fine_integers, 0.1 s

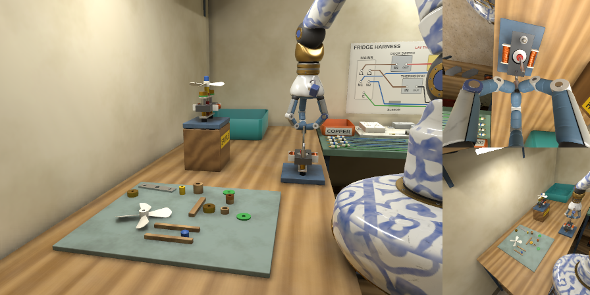R 335 -341 124, 2 -1 -100, 98 -19 2, 8, tips 0 -11 131, 11 6 131, -10 5 132. Base. Camera 211 558 290, 37 -90 -24, -92 -38 -1
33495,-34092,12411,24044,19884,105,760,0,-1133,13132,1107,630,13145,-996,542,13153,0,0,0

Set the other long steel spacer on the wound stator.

33480,-34024,11870,24011,19851,231,0,0,-648,12820,374,195,12641,-204,143,12562,-2,6,0
